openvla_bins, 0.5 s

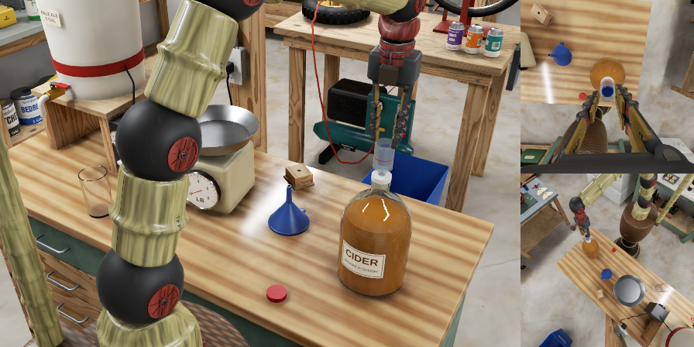R 260 -83 1166, 2 83 56, 89 24 -39, 33. Base. Camera 974, -2 -84 -55

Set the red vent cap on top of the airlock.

129 128 128 128 128 128 97 128 128 128
